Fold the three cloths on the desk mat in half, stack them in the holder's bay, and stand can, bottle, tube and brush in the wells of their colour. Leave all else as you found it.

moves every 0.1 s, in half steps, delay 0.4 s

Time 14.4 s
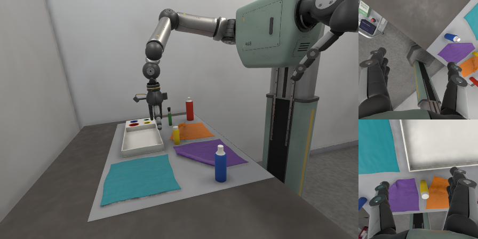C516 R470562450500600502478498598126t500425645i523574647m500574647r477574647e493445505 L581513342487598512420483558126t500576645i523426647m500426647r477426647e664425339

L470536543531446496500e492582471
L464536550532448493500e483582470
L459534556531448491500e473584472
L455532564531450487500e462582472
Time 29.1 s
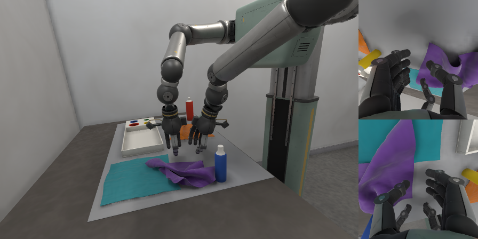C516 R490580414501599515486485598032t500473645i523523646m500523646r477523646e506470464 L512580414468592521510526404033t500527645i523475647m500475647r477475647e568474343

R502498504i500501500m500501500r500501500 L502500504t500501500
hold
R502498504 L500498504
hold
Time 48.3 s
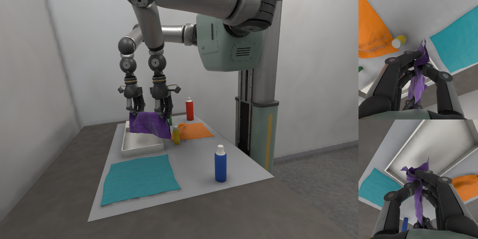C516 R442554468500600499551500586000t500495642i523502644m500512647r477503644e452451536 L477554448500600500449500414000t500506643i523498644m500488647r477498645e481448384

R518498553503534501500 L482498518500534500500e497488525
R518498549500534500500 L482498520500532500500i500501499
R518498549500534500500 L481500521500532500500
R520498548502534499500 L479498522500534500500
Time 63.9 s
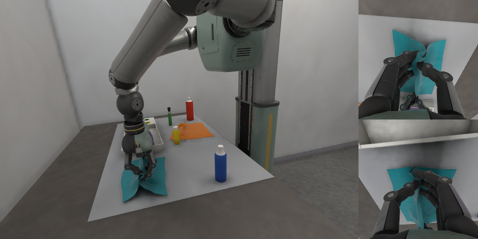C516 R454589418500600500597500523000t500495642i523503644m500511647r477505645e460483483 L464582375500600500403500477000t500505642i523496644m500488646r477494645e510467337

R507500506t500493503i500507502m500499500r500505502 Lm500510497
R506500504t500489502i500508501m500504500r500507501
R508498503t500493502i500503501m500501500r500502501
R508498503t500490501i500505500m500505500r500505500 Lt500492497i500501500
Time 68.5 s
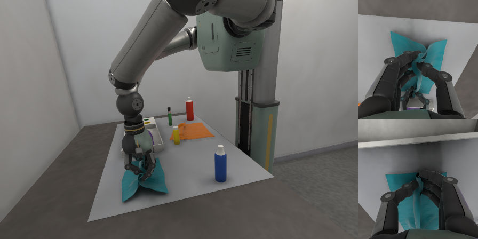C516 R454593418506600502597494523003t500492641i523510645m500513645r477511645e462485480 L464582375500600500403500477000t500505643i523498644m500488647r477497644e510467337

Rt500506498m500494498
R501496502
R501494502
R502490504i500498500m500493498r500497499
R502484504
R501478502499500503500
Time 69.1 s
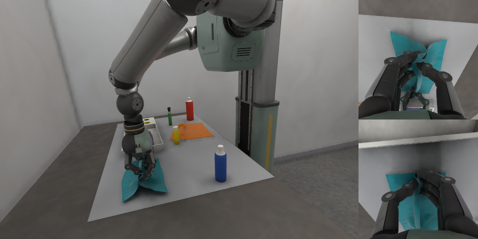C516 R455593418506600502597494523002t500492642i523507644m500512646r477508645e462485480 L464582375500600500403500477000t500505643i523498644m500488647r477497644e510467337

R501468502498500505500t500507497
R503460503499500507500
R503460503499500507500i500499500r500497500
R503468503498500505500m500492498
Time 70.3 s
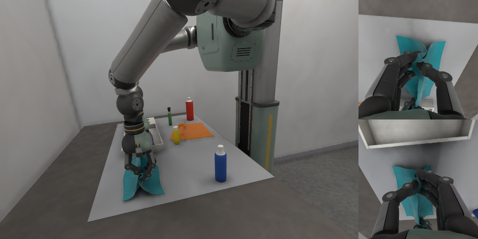C516 R455582419500600500597500523002t500493643i523505645m500512647r477506645e458478485 L464582375500600500403500477000t500505643i523498644m500488647r477497644e510467337

R502410504r500497499e492422501 L502410504
R502400510m500490497e495408509 L502400510
R501404523e495418519 L503404523
R499436559e487434551 L500436556
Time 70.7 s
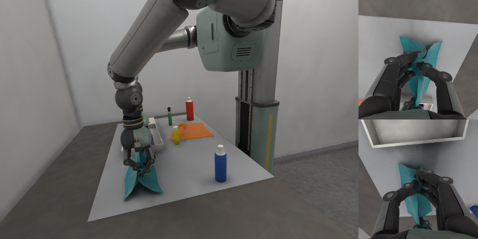C516 R455573418500600500597500523002t500493643i523504644m500512647r477506645e457472486 L464573375500600500403500477000t500505643i523498644m500488647r477497644e512463335

R499472591r500497499e482454575 L501472591
R498490609e481474588 L500492608
R499498611e484486596 L499498611
R500500608 L502498608
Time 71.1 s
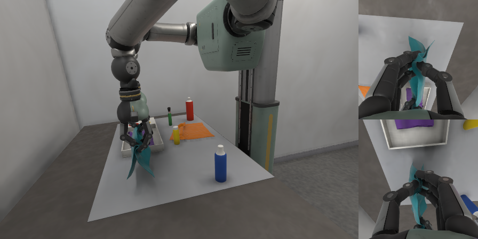C516 R455555424499600500597501523002t500493643i523504644m500512647r477505645e455454492 L464555381500600501403500477000t500505643i523498644m500488647r477497644e513453336

R501498606 L505498606
R500498608 L504498609e440484584
R500498608 L502498608e444480589
R500498608 L501498606e451494585
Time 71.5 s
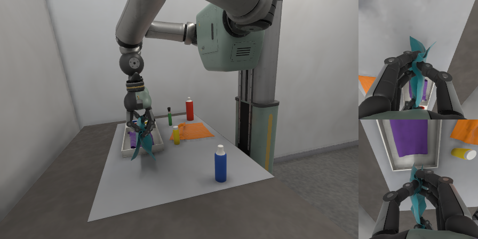C516 R454554447500600499597500523002t500493643i523504644m500512647r477505645e451449513 L463554404500600500403500477000t500505643i523498644m500488647r477497644e500453348

R501498606 L501500606501498502500
R501500606 L502498608
R500500604 L503498605
R499498602 L503498601500500500500
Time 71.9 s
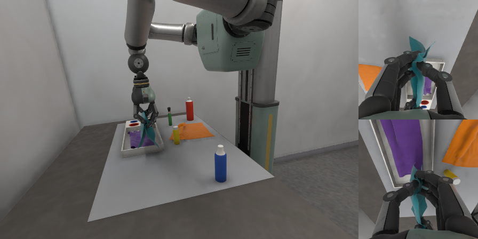C516 R454554471500600499597500523002t500493643i523504644m500512647r477505645e453448536 L464554428500600500403500477000t500505643i523498644m500488647r477497644e487451366

R502498592 L504498592e481492590
R501498571 L503498570e490482574
R501496545503500501500 L501498545e496486552
R501498519 L501500517
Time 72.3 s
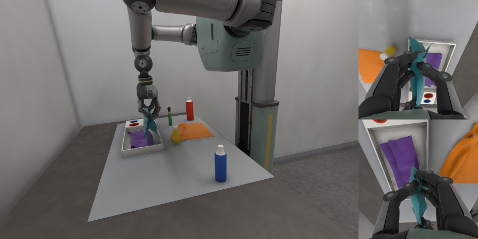C516 R453554494500600499597500523002t500493643i523504644m500512647r477505645e461449559 L463554451500600500403500476000t500505643i523498644m500488647r477497644e480453386

hold
L503498497
hold
L503498501
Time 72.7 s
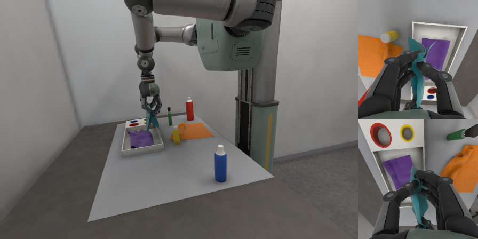C516 R453554506500600500597500523002t500493643i523504644m500512647r477505645e466449569 L464554463500600500403500476000t500505643i523498644m500488647r477497644e478450398

hold
R504498498
hold
hold
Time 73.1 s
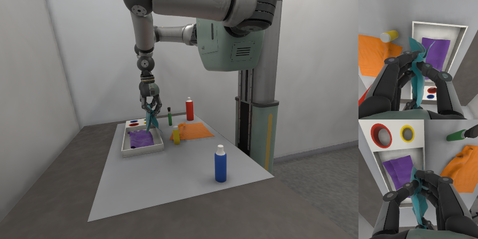C516 R453554505500600500597500523002t500493643i523504644m500512647r477505645e466450569 L463554462500600500403500476000t500505643i523498644m500488647r477497644e478450398

hold
hold
hold
R504512498 L504514498
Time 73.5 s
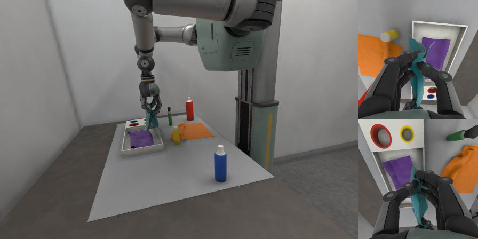C516 R453554505500600500597500523002t500493643i523504644m500512647r477505645e466450569 L463554462500600500403500476000t500505643i523498644m500488647r477497644e478450398

R506530500 L506530498
R508542499 L507542497
R508546499 L508548499
R507550497498498501500 L508552499
R504550498e494540496 L506550498
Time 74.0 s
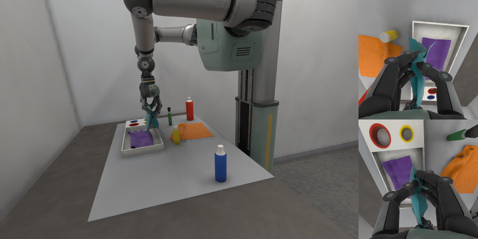C516 R454557505500600500597500523002t500493643i523504644m500512647r477505645e466451568 L464557462500600500403500476000t500505643i523498644m500488647r477497644e478453398

R496548495e493546494 L498542496
R485548495e491540489 L491536495
R480544493 L485532495
R477542492 L482532494
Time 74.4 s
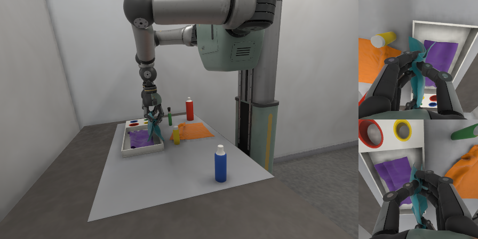C516 R454568505500600500597500524002t500493643i523504644m500512647r477505645e464458567 L465568462500600500403500476000t500505643i523498644m500488647r477497644e477460400

R473536492 L475534491
R470530491 L468534492
R469526489 L466534491
R469524489 L466534491
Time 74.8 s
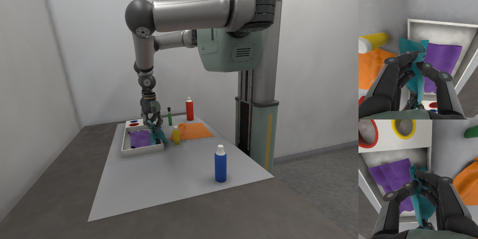C516 R450579504500600500597500524002t500493643i523504644m500512647r477505645e462466564 L461576461500600500403500476000t500505643i523498644m500488647r477497644e477466401

R473518492 L470528491
R481512495 L478520494e502508514
R492506497 L490510496e500506511
Le500504504
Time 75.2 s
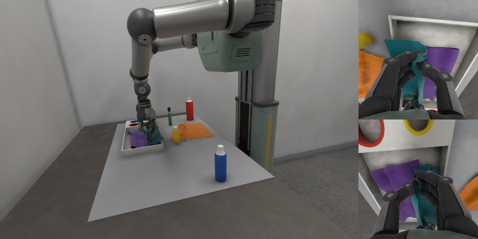C516 R443585502500600500597500524002t500493643i523504644m500512647r477505645e459469559 L453584460500600500403500476000t500505643i523498644m500488647r477497644e477471403

R502498499
hold
hold
hold
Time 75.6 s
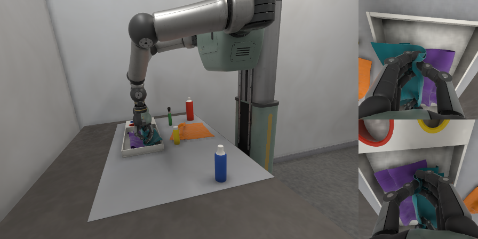C516 R440588502500600500597500524002t500493643i523504644m500512647r477505645e458470557 L450588459500600500403500476000t500505643i523498644m500488647r477497644e477472405

L501498497
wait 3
R495496498 L491496495
R487496495 L482494492
R484494494 L475492493
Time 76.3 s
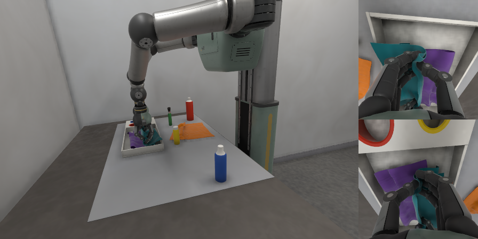C516 R440587502500600500597500524002t500493643i523504644m500512647r477505645e458470557 L450587459500600500403500476000t500505643i523498644m500488647r477497644e477472405

R484494494 L475490493
R482492494 L475490491
R482492494 L475492491
R482492494 L478492494
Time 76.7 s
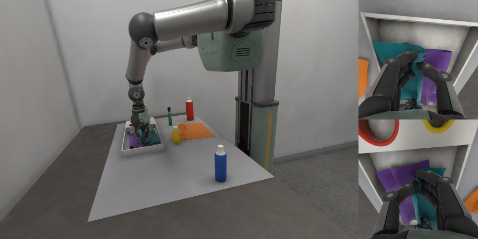C516 R437587501500600500597500524002t500493643i523504644m500512647r477505645e458470556 L446587458500600500403500476000t500505643i523498644m500488647r477497644e477472405

R485494495 L480492493
R494496496 L489494494
hold
L502498499
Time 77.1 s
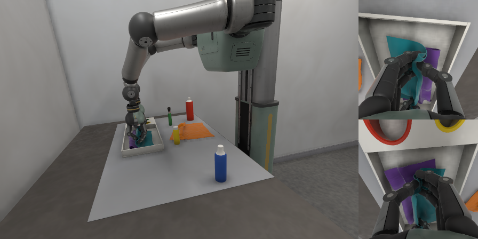C516 R433586500500600500597500524002t500493643i523504644m500512647r477505645e457470555 L440585456500600500403500476000t500505643i523498644m500488647r477497644e477471406

hold
hold
R502502499 L508504499
R504504500 L513510501
R506506500 L513512501
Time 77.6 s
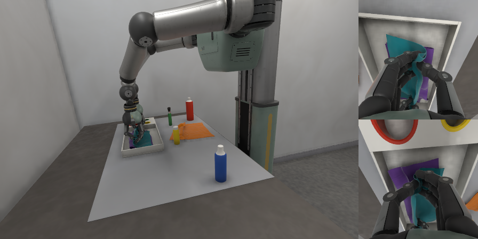C516 R432585500500600500597500524002t500493643i523504644m500512647r477505645e457470554 L439584456500600500403500476000t500505643i523498644m500488647r477497644e477471407

R506506500 L513510501
Rt500504498i500502501m500493498r500501500 Lt500497498i500497501m500508498r500497501
Rt500496501i500508502m500499499r500507501 Lt500506501i500491502m500501499r500491502
Rt500490502i500512503m500503500r500511502 Lt500512502i500487502m500497499r500488502
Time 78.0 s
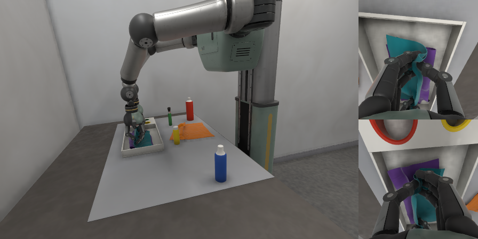C516 R432587500500600500597500524002t500493643i523504644m500512647r477505645e457470554 L440586456500600500403500476000t500505643i523498644m500488647r477497644e477472407

Rt500489502m500504499 Lt500513502i500488502m500496499r500489502
Rt500490502
Rt500495501i500503500r500503500 Lt500505501
Rt500498500m500501500
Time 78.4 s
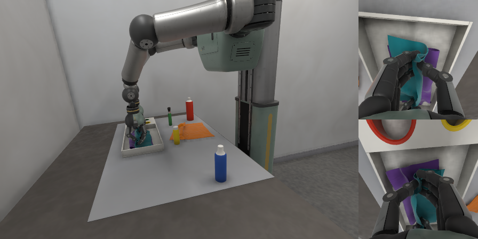C516 R432587500500600500597500524004t500490643i523509646m500512647r477509646e457471554 L441587456500600500403500476002t500509643i523491645m500488646r477491645e477473407

R499498498
R490496496 L492498497
R477496492 L482496494
R470494491502502499500 L477494492
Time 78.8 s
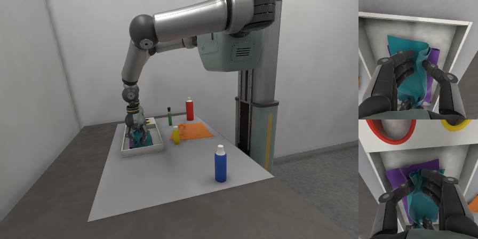C516 R432587500500600500597500524016t500482645i523516647m500516646r477515647e457471554 L441587456500600500403500476015t500518645i523484646m500484646r477484646e477473407

R468490490 L473490492
R463476489500500500500 L468478492e500504511
R466466491 L468466492e499498509
R480464493 L482466492
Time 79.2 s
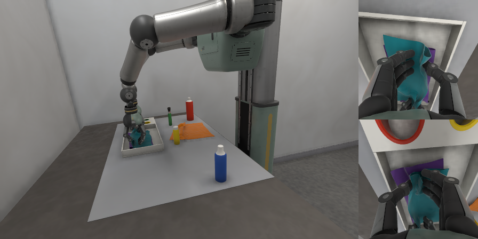C516 R428587499500600500597500523016t500482645i523516647m500516646r477516647e456471551 L438587455500600500403500476016t500518645i523484646m500484646r477484646e477473408

R494468496 L495468498
R502474499 L502472499
R503476501 L502476499
R502484499 L504486498
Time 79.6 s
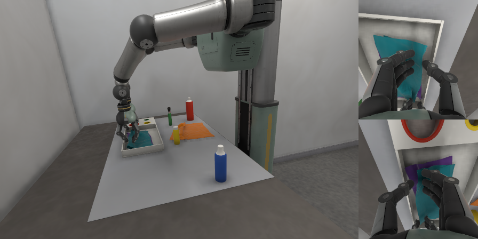C516 R421581497500600500597500523016t500482645i523516647m500516646r477516647e455467548 L431581454500600500403500476016t500518645i523484646m500484646r477484646e477471409

hold
hold
hold
hold
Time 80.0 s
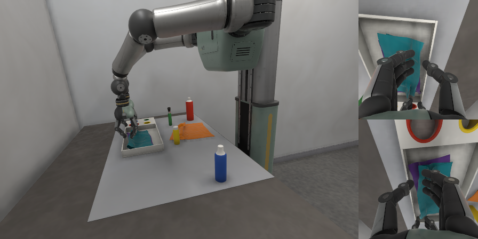C516 R421576497500600500597500523016t500482645i523516647m500516646r477516647e455465549 L431577454500600500403500476016t500518645i523484646m500484646r477484646e477468407

hold
B499501496
B496505484
B492510468
B489515453
L506494498 B487519443
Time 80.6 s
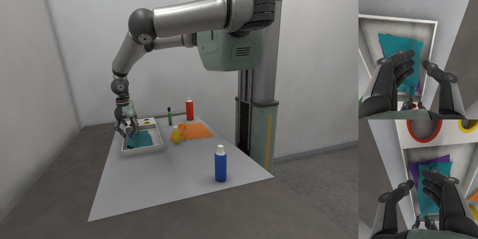C516 R421577497500600500597500523016t500482645i523516647m500516646r477516647e455465550 L431577454500600500403500477016t500518645i523484646m500484646r477484646e477468408

B485522435
B484522432
B485521434
B487520439
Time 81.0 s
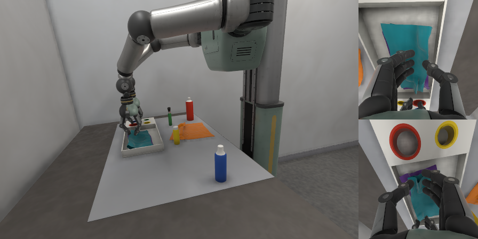C516 R432577512500600500600500510016t500482645i523516647m500516646r477516647e473465559 L436576468500600500401500490016t500518645i523484646m500484646r477484646e475468415

B489516450
B492511464
B496506481
hold
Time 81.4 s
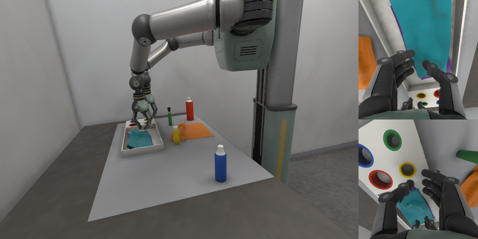C516 R451576529500600500600500490016t500482645i523516647m500516646r477516647e501465568 L447576485500600500400500510016t500518645i523484646m500484646r477484646e475468426

hold
hold
hold
hold
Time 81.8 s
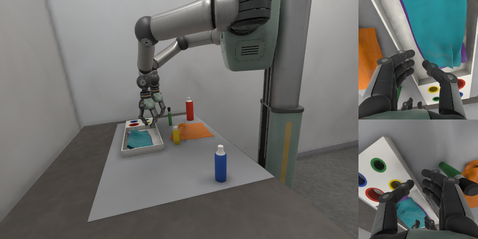C516 R459576535500600500599500483016t500482645i523516647m500516646r477516647e511465569 L452576491500600500401500517016t500518645i523484646m500484646r477484646e476468431

hold
hold
hold
R501482497t500496500i500504500m500504500r500504500 L520498496500498500500
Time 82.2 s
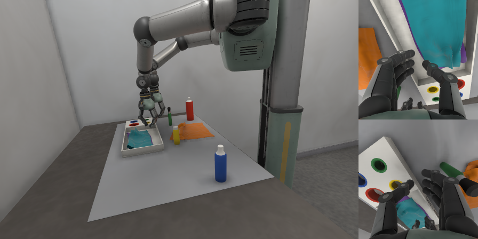C516 R459577535500600500599500483016t500482645i523516647m500516646r477516647e511465570 L451576491500600500401500517016t500518645i523484646m500484646r477484646e476468430

R503462497t500493500i500508500m500507500r500508500 L541500494500496500500
R510438494500504500500t500490500i500511500m500511500r500511500 L565500490500494500500
R521428487501508497500t500488500i500512500m500512500r500512500 L584500489500490500500
R538442476501516493500t500488500i500512500m500512500r500512500 L597500488500488500500
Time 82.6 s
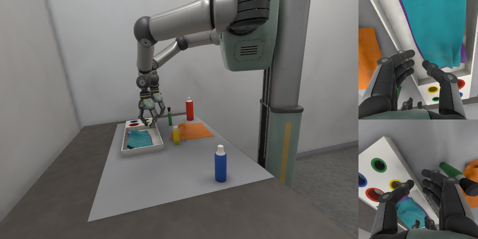C516 R459575535500600500599500483017t500481645i523516647m500516646r477516647e511465570 L453577491500600500401500516016t500518645i523484646m500484646r477484646e475468430

R557472465500524489500t500487500i500512500m500512500r500512500 L600502484502488499500
R567504459500530489500t500488500i500512500m500512500r500512500 L601504477501488497500
R569528458502530488500t500491500e493520494 L601504471499488498500e497510488
R568538456504530488500i500505500m500505500r500505500 L597502464499488498500
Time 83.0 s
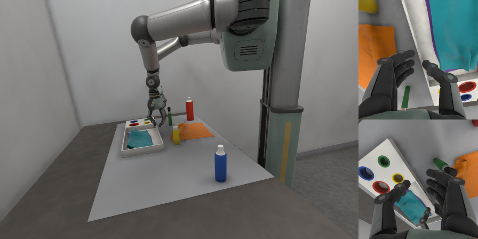C516 R463563532502600500597498477041t500470645i523529647m500529646r477529647e514458572 L469577489500600500400500509016t500518645i523484646m500484646r477484646e474469425

R568538456504530488500 L591502453500488500500
R568538456502530488500 L588502446500488500500
R567538457502528488500 L584502441499488498500
R564536460504526490500 L577502442499490498500
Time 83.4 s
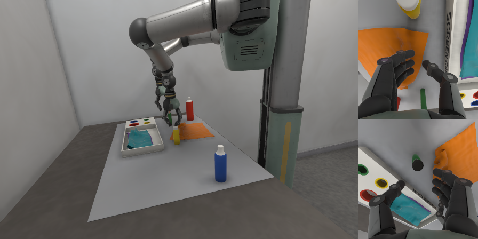C516 R478567523511599499589490456062t500459645i523540647m500540646r477540647e513462572 L491578484501600500400501500016t500518645i523484646m500484646r477484646e472472422

R559532465504526490500 L573502446499490498500e498512490
R545524473503520492500 L554502458499492498500
R529514481502512495500 L536500472500496500500
R515506489 L519500483500498500500
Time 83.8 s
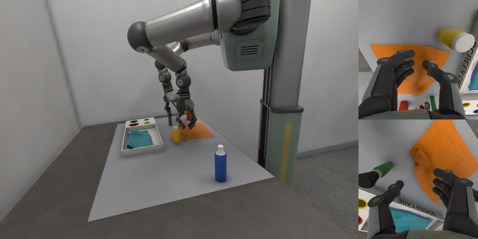C516 R492576514519598498576484437064t500458645i523540647m500540646r477540647e512470570 L509579472501600500400501491016t500518645i523484646m500484646r477484647e472476417

Re497496497
hold
hold
hold
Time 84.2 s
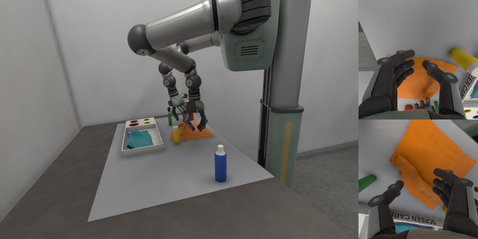C516 R499580510523597498569482429064t500458645i523540647m500540646r477540647e511474569 L518579465501600501401501487016t500518645i523484646m500484646r477484647e472477417

hold
hold
R499498498
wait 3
R500512494
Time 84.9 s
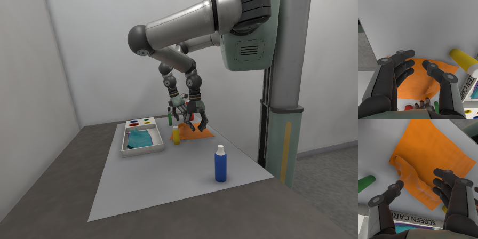C516 R499580510523597498569482429064t500458645i523540647m500540646r477540647e510473568 L518579465502600500401502487016t500518645i523484646m500484646r477484647e472478417

R496528491
R496538491
R496540491
R499534492
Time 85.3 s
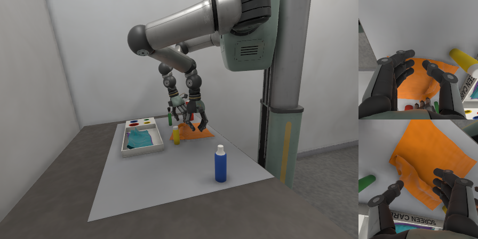C516 R499581510523597498569482429064t500458645i523540647m500540646r477540647e510474568 L518579465501600500401502487016t500518645i523484646m500484646r477484647e472478417

R500522494
R501516497
R501514497
R501508497
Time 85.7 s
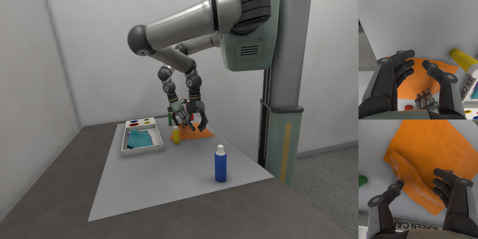C516 R498589509523597498569482429064t500458645i523540647m500540646r477540647e508479565 L518579465502600500401502487016t500518645i523484646m500484646r477484647e472478417

hold
R501504497t500498500
hold
R499504498
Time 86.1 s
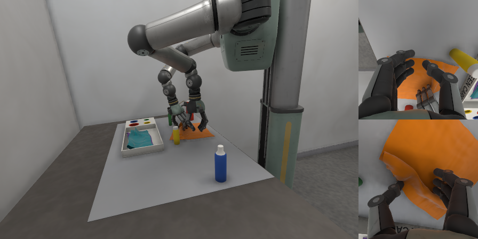C516 R497592508523597498569483429063t500459645i523540647m500540646r477540647e508481564 L518579465501600500401501487016t500518645i523484646m500484646r477484647e472478417

R490504498t500497501
R481502495
R472502495t500495501
R468502496t500494501
R468502496t500492501
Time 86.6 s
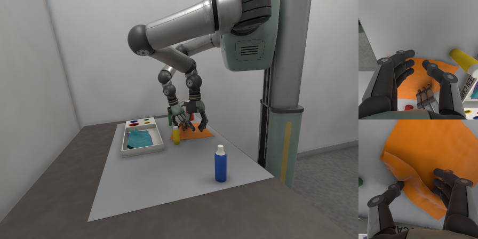C516 R497592509523597499568483429061t500461644i523540647m500540646r477540647e508481563 L518579465501600500401502487016t500518645i523484646m500484646r477484647e472478417

R468502496t500491501
R468502496
R469502498t500490501
R469502498t500489501
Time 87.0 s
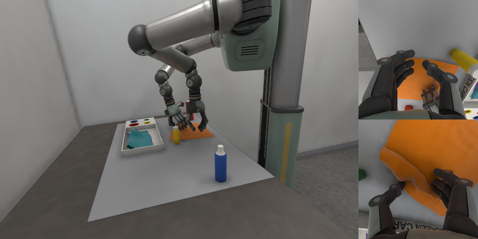C516 R491592508523597499568483429060t500462644i523540647m500540646r477540647e506481561 L518579465501600500401502487016t500518645i523484646m500484646r477484647e472478417

R469502498e485494480
R471494497t500488501
R478484498
R490464498t500492500
